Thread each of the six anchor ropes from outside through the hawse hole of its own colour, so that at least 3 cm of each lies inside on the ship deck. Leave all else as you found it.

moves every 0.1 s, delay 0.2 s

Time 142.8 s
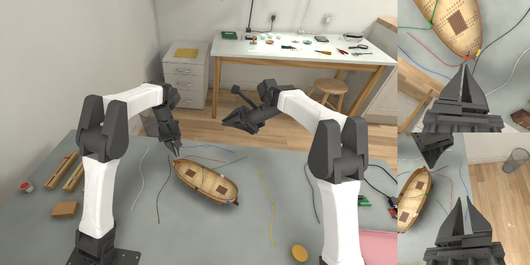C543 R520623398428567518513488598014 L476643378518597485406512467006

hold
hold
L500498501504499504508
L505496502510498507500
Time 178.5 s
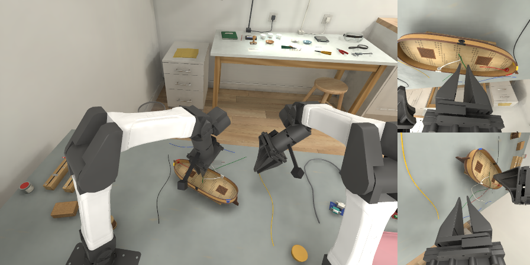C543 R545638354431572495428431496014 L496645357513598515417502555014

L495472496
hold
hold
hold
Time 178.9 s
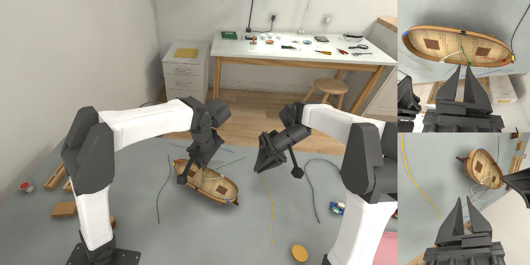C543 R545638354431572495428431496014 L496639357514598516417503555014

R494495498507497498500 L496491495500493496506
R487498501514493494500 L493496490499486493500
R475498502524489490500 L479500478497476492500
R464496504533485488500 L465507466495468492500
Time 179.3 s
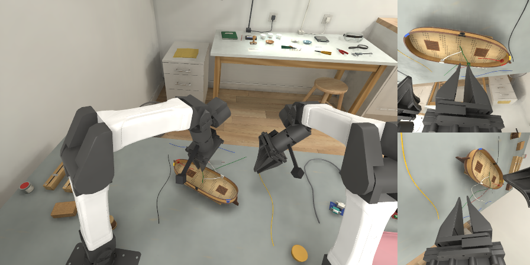C543 R544638353431573495428431494014 L495639356513598516415503553020

R458494507539485488500 L456512460493462494500
R458493511540487490500 L454517459491458495500
R468495515536492493500 L456524460489455497500
R479497517528496495500 L459530461487454500500
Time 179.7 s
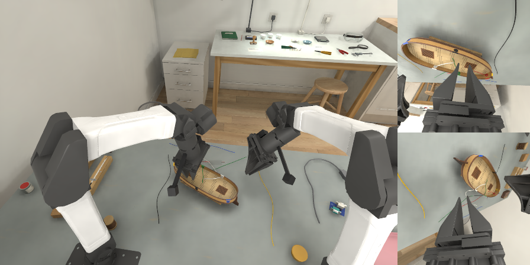C543 R531637350438578504426444463014 L481643344510599512404507527020

R490498517520500497500 L465533465486455502500
L473532471487459502500
R500497512 L482525480490466501500
L491517489494474500500
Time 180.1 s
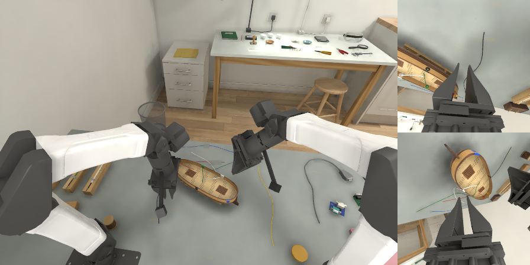C543 R525638353440578516427455449014 L466653332501600500401501486020

hold
L504503502
hold
hold
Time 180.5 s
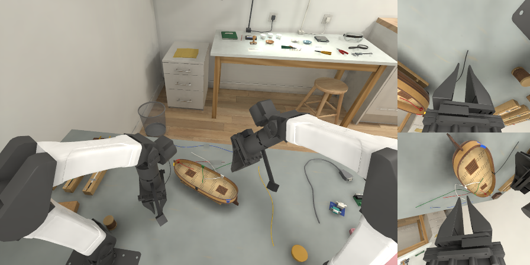C543 R525638354441578519426457448014 L463657328498600493406496467020

L500507503500500498500
L497513504499503500500
L495518505
L494523504
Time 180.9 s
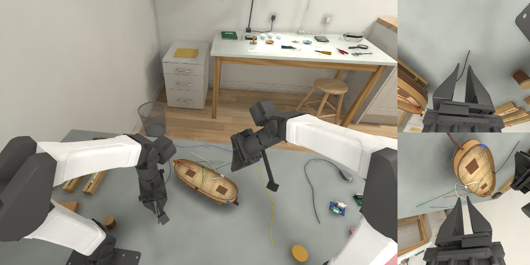C543 R525638354441578519426457448014 L463657329499600494406497466020

L495522504
L497520504500501499500
L500516504
L501514504
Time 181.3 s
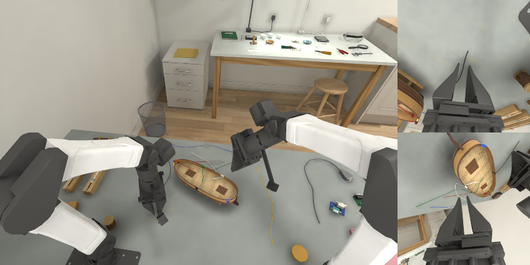C543 R525638354441578519426457448014 L461662329497600491405495468020

hold
hold
L501511503501501499486
hold
hold
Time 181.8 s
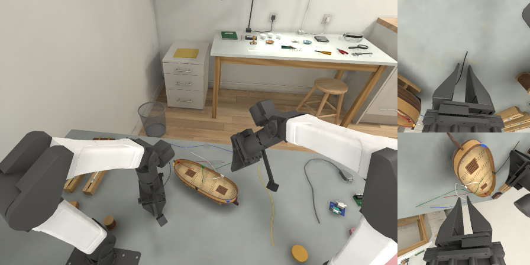C543 R525638354441578519426457448014 L461663329498600491405495468020

hold
L502510502501500499500
L503504502
L504497501500499499500
L504495502
L504494503
L502490504
L500485505501500499500
L499479505
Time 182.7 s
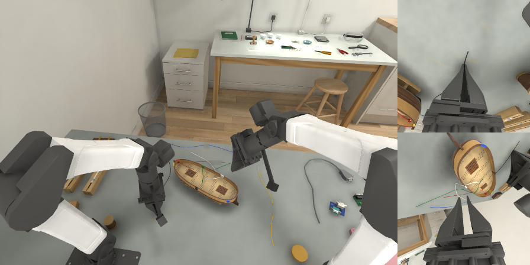C543 R525638354441578519426457448014 L461662329498600492405495468002

L498474504
L497468504
L497465502
L496467499
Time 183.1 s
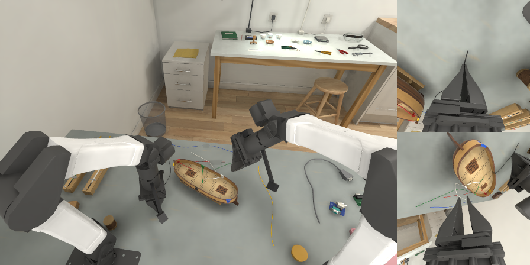C543 R525638354441578519426457448014 L461658331498600493405496468002

L496472497
L495479495
hold
hold
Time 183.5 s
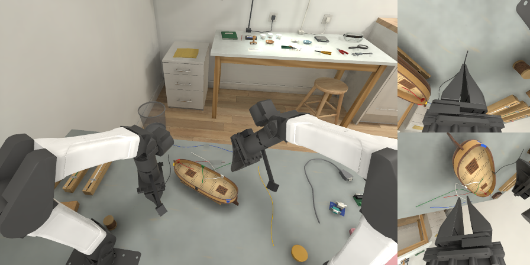C543 R525638354441578519426457448014 L462652332499600494405497468002

hold
hold
L499494502500508502500
L500495503499516504500
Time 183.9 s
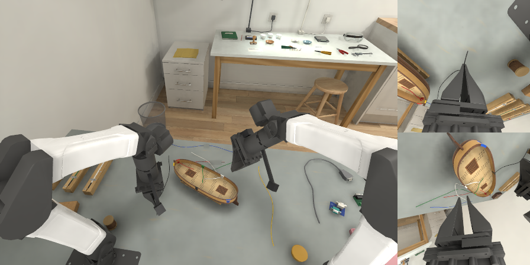C543 R525638354441578519426457448014 L461650331498600491405495468002

L504495505498529506500
L506496505497539508500
L507495503496548508500
L506493502495552508500
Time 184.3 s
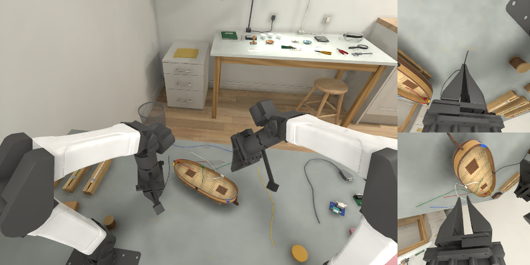C543 R525638354441578519426457448014 L463650332494599492401492485002

L505491501494554508500
L504491501494555509500
L504491501493556509500
L503491501492556510500
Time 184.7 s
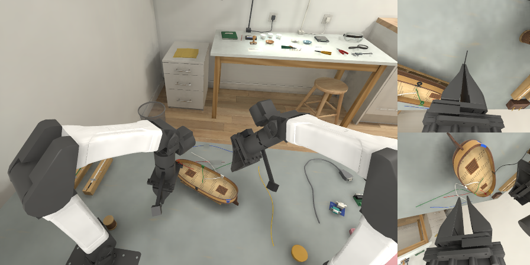C543 R525638354441578519426457448014 L467648332486599494404489526002

L503491502492556511500
L503491502492556511500
L504491502491556512500
L505491503491556512500
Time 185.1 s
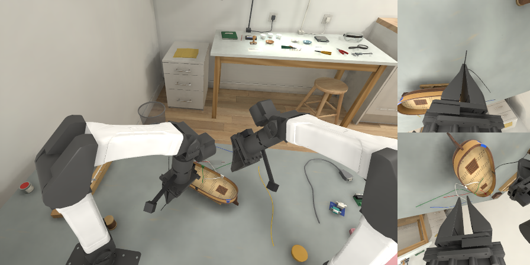C543 R525638354441578519426457448014 L470647332478598498430486570002

L506491505490555513500
L506492506490555514500
L507493506490555515500
L506495505489555515500
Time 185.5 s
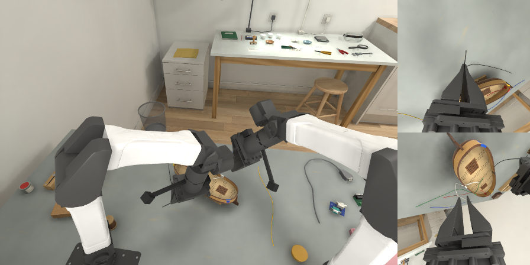C543 R525638354441578519426457448014 L474645331470595505479488597002

L503498503488555518500
L499500502487555520500
L500502502486555522500
L500502503486555523500
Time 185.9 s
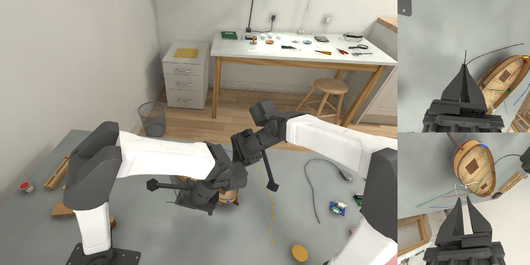C543 R525638354441578519426457448014 L476645331465593512523496597002

L501503504486554524500
L502503505485554524500
L504503505485553525500
L505505505485553527500
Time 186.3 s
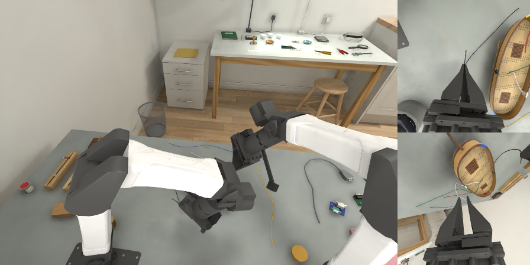C543 R525638354441578519426457448014 L479646331459589522569514571002

L505506504484552528500
L504506504484551529500
L504506505484548529500
L506506506485544527500
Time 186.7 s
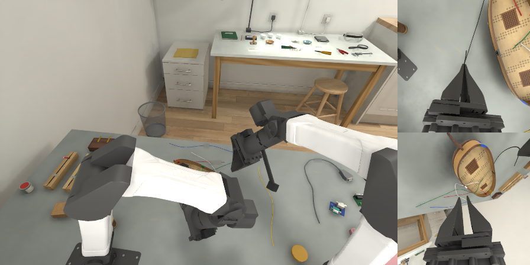C543 R525638354441578519426457448014 L481647332456584531588535531002

L514506512490535519500
L521506517494525510500
L521505518497516504500
L519504517
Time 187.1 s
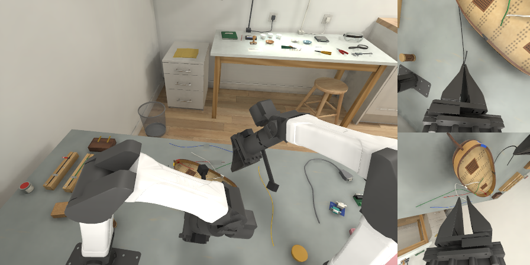C543 R525638354441578519426457448014 L484648333454581537587550499002

L517503514
hold
L511503507
hold
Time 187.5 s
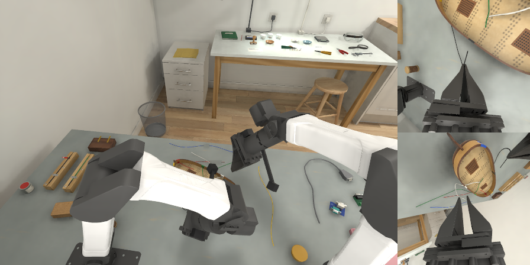C543 R525638354441578519426457448014 L487649336455580539585552490002

L508503506500501499500
L504504505497502501500
L499505505492502502500
L498506505491503503500
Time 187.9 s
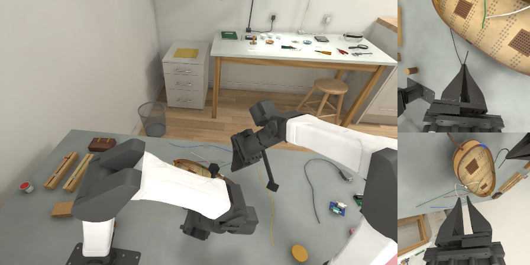C543 R525638354441578519426457448014 L487649337455580539584553488002

L498506504490504503500
hold
L501503500
hold
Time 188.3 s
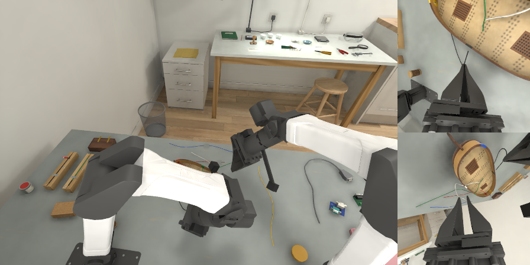C543 R525638354441578519426457448014 L486650338453581535582555484002

hold
L500498505500501500500
L500495509502502501500
L500494510503502502500
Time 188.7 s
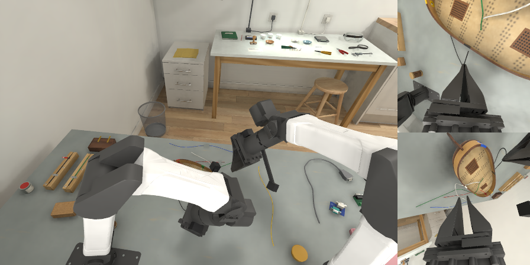C543 R525638354441578519426457448014 L486650338453581535581555481002

L500494509
hold
hold
L499497504501500501500
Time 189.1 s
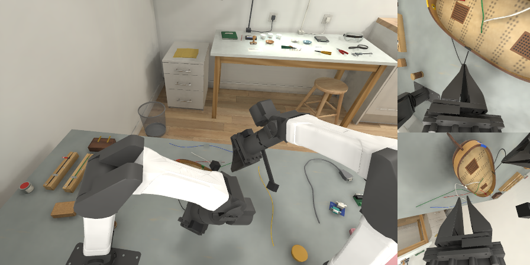C543 R525638354441578519426457448014 L486649339453580536581556481002

L498498503500499500500
L498498503500498500500
hold
hold
hold
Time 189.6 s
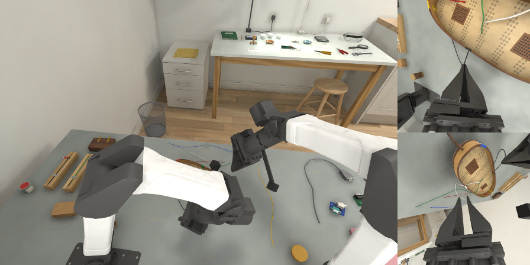C543 R525638354441578519426457448014 L486649340452580536581556482002

L499500499500496498500
L498501496499493497500
L498502496
L499502496499493497500
hold
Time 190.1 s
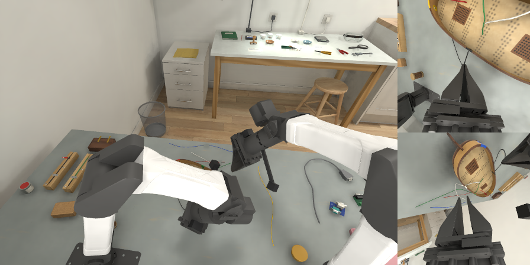C543 R525638354441578519426457448014 L486650339452580535582556484002

hold
L506501498501498496500
L511501498503499494500
L512501499503499493500
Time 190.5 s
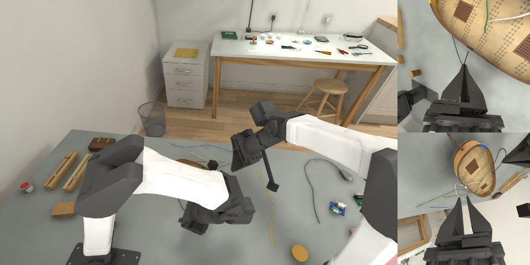C543 R525638354441578519426457448014 L485650339452581534583555486002

hold
hold
hold
L508499503503500496500
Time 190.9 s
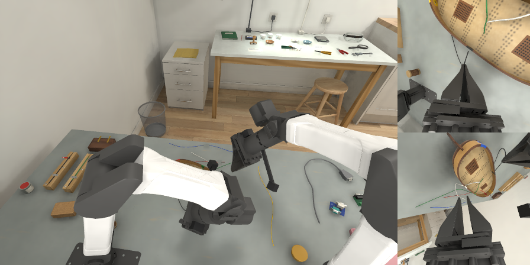C543 R525638354441578519426457448014 L486650339454582535584553487002

L507498505503501497500
L507497506504501497500
L508497507
L509497507505501496500
L510498507
L511498507505502495500
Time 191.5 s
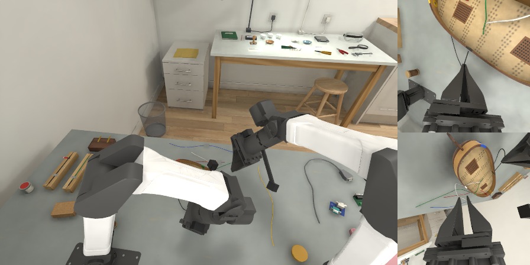C543 R525638354441578519426457448014 L487650339454582535584553487002

L511498507505502495500
hold
L509498505504501496500
hold
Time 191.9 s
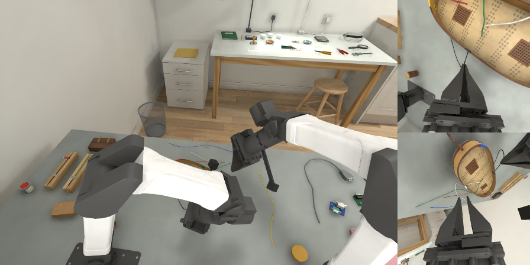C543 R525638354441578519426457448014 L488650340456582537585552487002

hold
L506499510502502498500
L506499516501504499500
L507498520502505499500
L508496521503505498500
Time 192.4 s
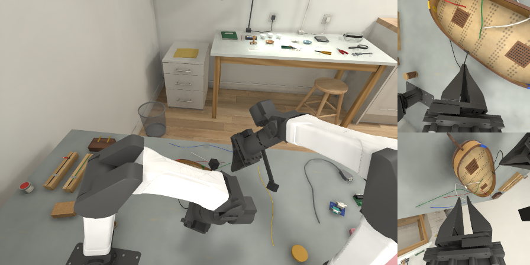C543 R525638354441578519426457448014 L488650341456581538585552487002

L510493518507503496500
L512491512510502494500
L512492509510500493500
hold
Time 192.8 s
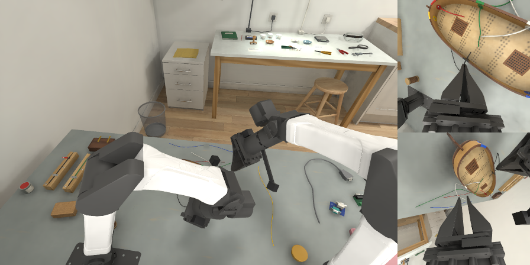C543 R525638354441578519426457448014 L489649345457581541584552486002

hold
hold
hold
L507495503504501496506
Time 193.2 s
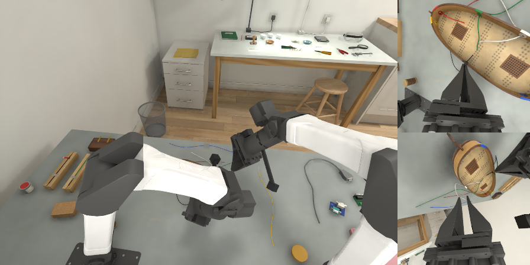C543 R525638354441578519426457448014 L489649345459580544586550489002

hold
L506494503
L503488499501500497500
L499480495499499498500
L498474493
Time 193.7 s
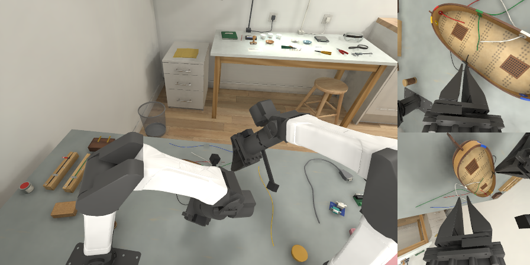C543 R525638354441578519426457448014 L489649345459580544586550489006

L498470492498498497500
L498474492
L497481493
hold
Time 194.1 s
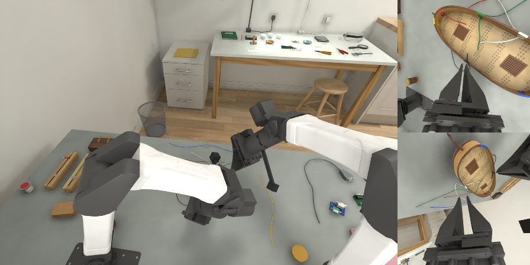C543 R525638354441578519426457448014 L489644345459581543586549489006

hold
R501500501500501499504 L497484504499493494514
R501504500497501497500 L495476514500487488500
R501505499496501497500 L491468526500477480500
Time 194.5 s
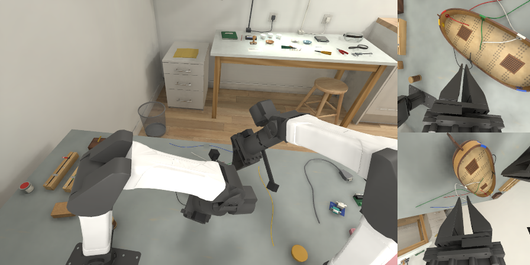C543 R525638354441578519426457448014 L488643345458581542586550489006

L487465538501470475500
L488477550501464472500
L491493558500462471500
R496504501494505496500 L492504563500461471500
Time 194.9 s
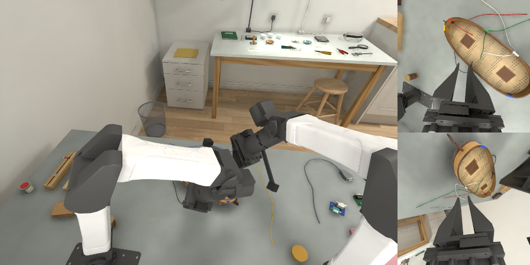C543 R526638354441579518426457448018 L486637353463586535593536507020

R490505501491509494500 L494509567500461470500
R480508498484517491500 L495517569500462472500
R471510494479525487500 L493523567498463473500
R464511491475533484500 L487531560494464478500
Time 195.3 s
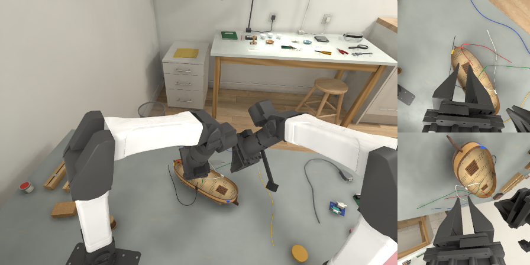C543 R523639354444581517423456453018 L480636374475594522587512547020

R461512489474540481500 L482536551490465482500
R461513488475545479500 L482542546488467484500
R463514487478548477500 L485546543487469484500
R467515486481548476500 L488548536487472486500
